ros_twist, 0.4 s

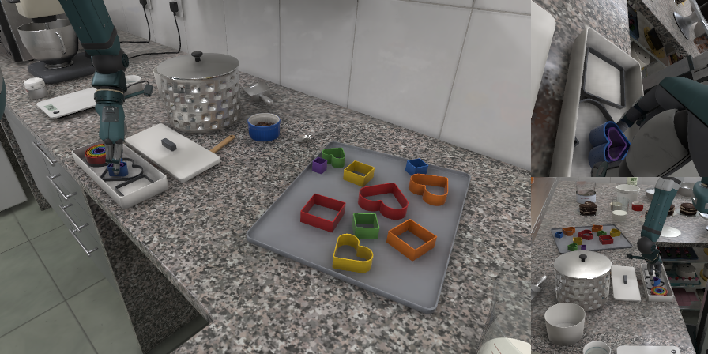R 293 327 31, -15 10 -98, -36 -93 -4, 23, tips 16 20 124, 16 74 125, 6 44 69. Base. Camera 190 -519 498, 43 71 -56, 84 -53 -3

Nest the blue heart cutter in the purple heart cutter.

twist: {linear: {x: -0.001, y: 0.001, z: -0.004}, angular: {x: -0.01, y: 0.00, z: 0.00}}
gripper: {position: 0.026}
thumb: {thumb_x: 0.000, thumb_y: -0.014, thumb_z: 0.001}
index: {index_x: -0.001, index_y: 0.013, index_z: 0.001}
middle: {middle_x: 0.000, middle_y: 0.000, middle_z: 0.002}
cmd_vel: {linear: {x: 0.000, y: 0.000}, angular: {z: 0.000}}
